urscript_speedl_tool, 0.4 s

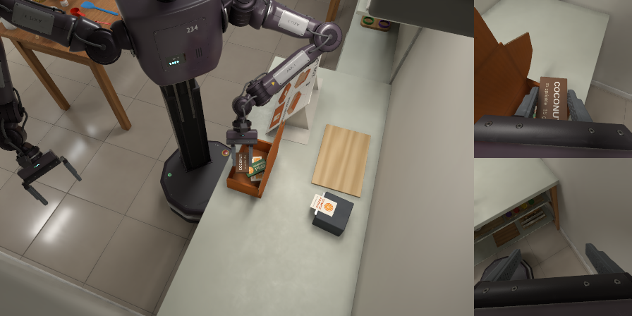R -573 931 451, 44 79 -42, -74 5 -67, 110. L 9 1029 605, 1 72 -69, -100 2 2, 48. Base. Camera 1996, -1 86 52, 100 1 0

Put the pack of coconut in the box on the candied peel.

speedl(in_tool([0.000, 0.000, 0.000, 0.00, 0.00, 0.00]), a=5) # right
rq_move(0) # right
speedl(in_tool([-0.168, -0.095, 0.007, 0.08, -0.02, -0.14]), a=5) # left
rq_move(153) # left
set_base([0.000, 0.000, 0.000])
